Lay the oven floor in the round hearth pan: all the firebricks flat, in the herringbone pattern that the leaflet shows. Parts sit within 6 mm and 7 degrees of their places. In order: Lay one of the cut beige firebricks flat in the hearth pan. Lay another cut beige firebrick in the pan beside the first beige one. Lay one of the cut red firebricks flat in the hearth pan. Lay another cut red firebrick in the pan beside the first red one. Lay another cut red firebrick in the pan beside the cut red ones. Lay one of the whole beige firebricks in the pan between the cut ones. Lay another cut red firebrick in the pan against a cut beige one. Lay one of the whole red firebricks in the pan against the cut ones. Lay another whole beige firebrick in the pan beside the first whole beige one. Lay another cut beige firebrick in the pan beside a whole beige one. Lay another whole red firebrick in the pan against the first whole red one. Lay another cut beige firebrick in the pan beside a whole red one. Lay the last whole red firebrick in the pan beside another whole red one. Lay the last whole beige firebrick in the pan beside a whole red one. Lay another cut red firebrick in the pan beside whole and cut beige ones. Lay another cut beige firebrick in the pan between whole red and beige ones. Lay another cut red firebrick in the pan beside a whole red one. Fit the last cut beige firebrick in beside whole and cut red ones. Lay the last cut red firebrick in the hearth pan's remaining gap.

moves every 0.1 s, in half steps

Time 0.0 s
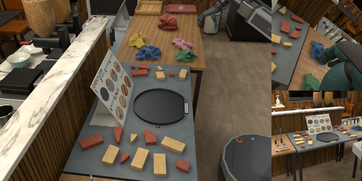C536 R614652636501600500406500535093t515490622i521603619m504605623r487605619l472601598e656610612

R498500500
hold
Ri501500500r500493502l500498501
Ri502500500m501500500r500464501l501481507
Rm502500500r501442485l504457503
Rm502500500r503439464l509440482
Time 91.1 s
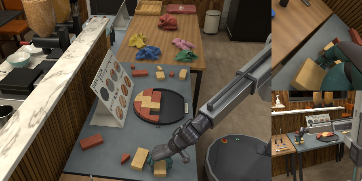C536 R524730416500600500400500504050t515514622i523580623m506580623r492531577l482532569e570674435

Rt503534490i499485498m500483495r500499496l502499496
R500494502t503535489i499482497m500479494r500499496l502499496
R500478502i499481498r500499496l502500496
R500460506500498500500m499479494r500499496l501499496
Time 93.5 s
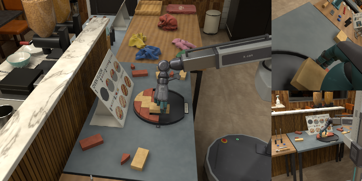C536 R536719507500600500486500401049t515516622i523579623m506579623r492529564l483531557e561664535

R500506502
R502514504
R502514502
R502512502
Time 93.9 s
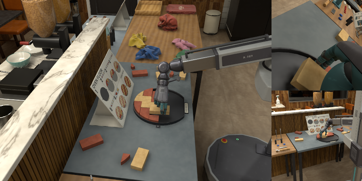C536 R536722507500600500486500401049t515516622i523579623m506579623r492529564l483531557e561666535

R500512502
R500516502
R500518502
R500518502
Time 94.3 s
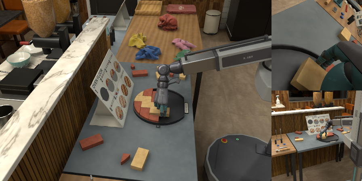C536 R536725507500600500486500401049t515516622i523579623m506579623r492529564l483531557e560669535

R500518502
R500516502
R498510502
R496504502
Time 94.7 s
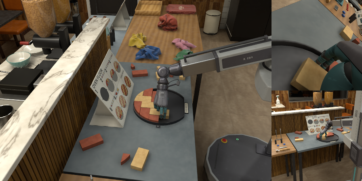C536 R536729507500600500486500401049t515516622i523579623m506579623r492529564l483531557e560672535

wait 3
R498502504t501518496i500491499m500489498r500500499
Rt500499500i500499500m500499500r500500501
Ri500501500m500501500r499500500
R500502502r500500499
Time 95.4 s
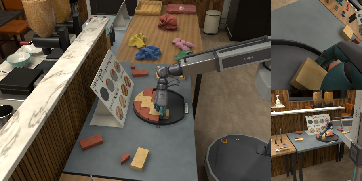C536 R535729507500600501486501401052t515514622i524581623m507581623r492529565l483531557e560672535

Rt499500500m500501500r500500499
Rt500499500i500501500
Rt500496500i500505500m500504500r500500501
Rt500495500i500506500r500500504l499501504
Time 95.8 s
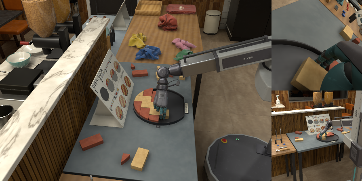C536 R536730507500600501486500401058t515511622i524584623m507584623r492529566l483531557e560672535

Rt500498500i500503500m500502500r500499506l500500508
Ri500499500r499502508l500501510
Rt500500499i500499500m500501500l500500506
R500498502t500499500r500502505l500501504
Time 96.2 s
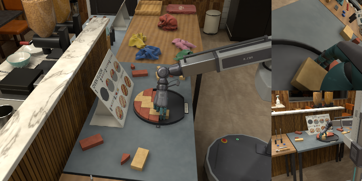C536 R536730507500600500486500401060t515510622i524585623m507585623r491530574l482532566e560672535

R500488502r500501503
R500472502r500501503l500501502
R505454510t500501500l500500503
R517438527l500500503
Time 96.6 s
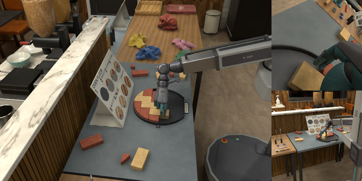C536 R536722509500600501486500401062t515509622i524586623m507586623r491531578l482532569e561668536

R535446550t500504500i500498500m500496500
R552472573498502498500t500505500i500496500m500495500
R556492579498504498500
R549500567i499500500r500500499
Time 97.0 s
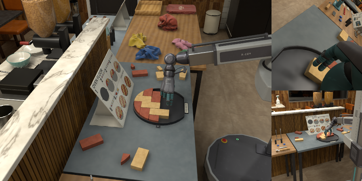C536 R547717523500600499484499401053t515513622i524582623m507581623r491531579l482532570e571661547

R532502544502502500500t501513498i499495500m499493498r500499496l501500498
Rt500499500i500499500m499500500r500500499l500500501
Rt500502500i500498500m500498500l500500501
Rt500494501i501501500m500504501r500500501
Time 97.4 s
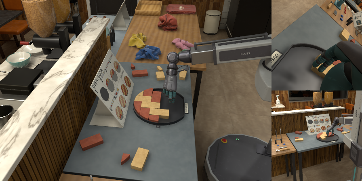C536 R550717526500600500484500401047t515517622i523580623m506579623r491531578l482532570e575661551

R500500502t500497500
Rm500502500 B503500500
B512501500
B525501500
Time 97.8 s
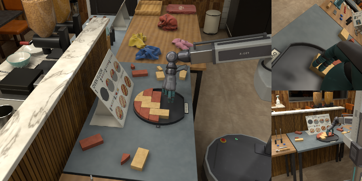C536 R547716527499600501484500401051t515514622i524581623m506581623r491531578l482532570e573661552

B537501500
B547502500
B554502499
B558502499
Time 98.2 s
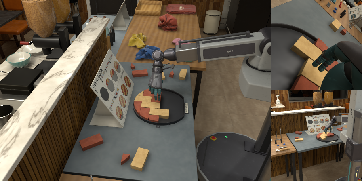C536 R526717535500600500483500401051t515514622i524581623m506581623r491531578l482532570e554661558

B558502500
B556502500
B550502499
B541502499
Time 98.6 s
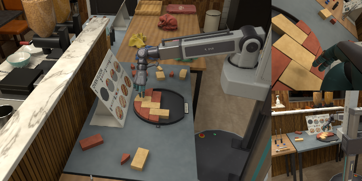C536 R505717542500600500483500401051t515514622i524581623m506581623r491531578l482532570e533661566

B530501500
B516501500
hold
R504496500500500500500
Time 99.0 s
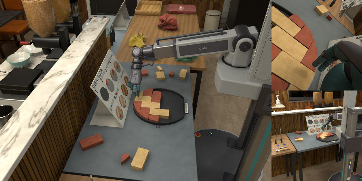C536 R499717544500600500483500401051t515514622i524581623m506581623r491531578l482532570e525661568

hold
hold
R500500502
hold
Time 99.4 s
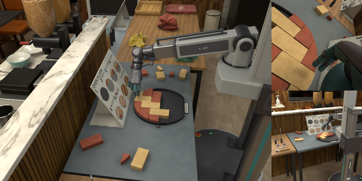C536 R500717544500600500483500401051t515514622i524581623m506581623r491531578l482532570e525661568

hold
hold
R503500528
R505500558
R508500586
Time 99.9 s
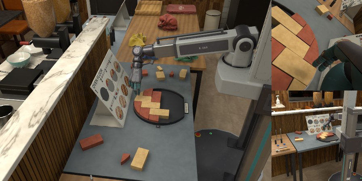C536 R500717549500600500483500401052t515514622i524581623m506581623r491531578l482532570e525661573

R511500603
R513500613
R512500617
R510500619
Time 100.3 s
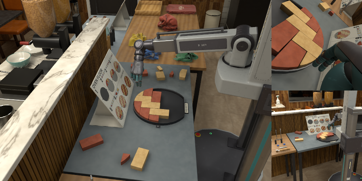C536 R503717572500600499483499401052t515514622i524581623m506581623r491531578l482532570e527662592

R506500620
R494500620
R476500613502502500500
R445500597502504500500
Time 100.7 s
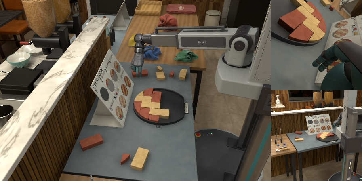C536 R503717594500600499483499401052t515514622i524581623m506581623r491531578l482532570e525662614

R418500576502504500500
R397500551500504500500
R388502533500506500500
R389506521502506500500
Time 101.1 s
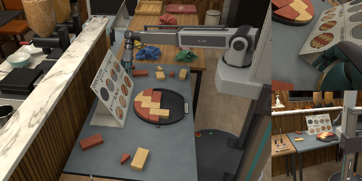C536 R482717609500600499479499402052t515514622i524581623m506581623r491531578l482532570e505663626

R395510515502506500500
R415514512
R439516509500504502500
R468510504
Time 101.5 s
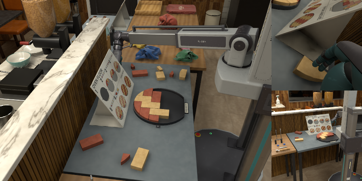C536 R464720612501600500476500403052t515514622i524581623m506581623r491531578l482532570e489666629

hold
hold
hold
R498500494
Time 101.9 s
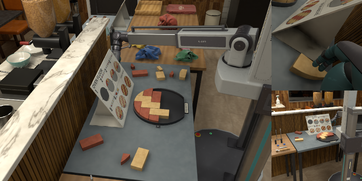C536 R463720612500600500476500403052t515514622i524581623m506581623r491531578l482532570e488666629

R497500488
R497502484
R499504486
R499504486500498500500
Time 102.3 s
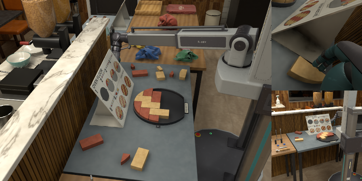C536 R462721609500600500476500403052t515514622i524581623m506581623r491531578l482532570e487666627

R499504486
R499506486
R499508486
R497508486
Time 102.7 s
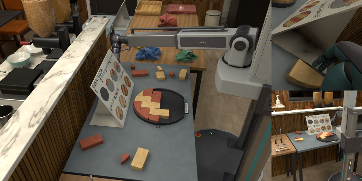C536 R462722606500600500477500403052t515514622i524581623m506581623r491531578l482532570e487667624

R497510486
R497510486500498500500
R499512488
R500522494
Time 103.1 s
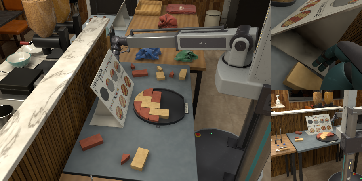C536 R461724603500600500477500403052t515514622i524581623m506581623r491531578l482532570e486669621

R500528498t500501500m500498500
R500522500t500505500i500497500m500495500
R500512502t500508500i500493500m500491500
R500504502t500510500i500490500m500490500
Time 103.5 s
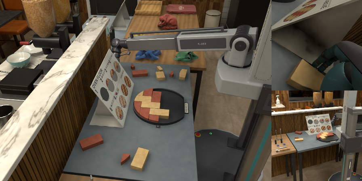C536 R461729602500600500477500403044t515518622i524578623m506576623r491531578l482532570e486673621

Ri500493500m500495500
Rt500494500i500493500m500500499
Rt501503498i499494499m500495498r500500498l501500499
Rt501514496i499491498m500490497r500499496l501500497
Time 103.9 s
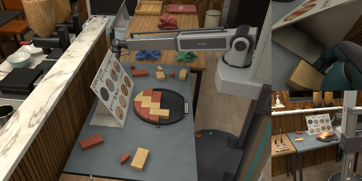C536 R461729602500600500477500403039t515517622i524571623m506572622r491531578l482532570e486673621

Rt503525493i498489498m500487497l502499496
R500496502i499490498m500490497r500499496l502499496
R500490502t502525493i499488498m499488497r500499496l502499496
R502484504i499487497m499487496r500499496l501499496
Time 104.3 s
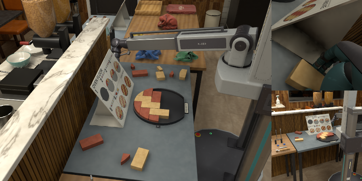C536 R461728602500600500477500403035t515520621i524570623m506570623r492530574l483531565e486673621

R503474512r500499496l501499496
R505464522r500499496l501500497
R515458531r500499496l501500497
R530458536i498488498r500499496
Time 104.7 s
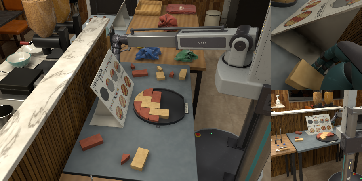C536 R462722606500600500477500403035t515520622i524570623m506570623r492529570l484530560e488667624

R551468528
R561478517500504500500r500500496l500501499
R556488505500518500500
R544496496500536500500
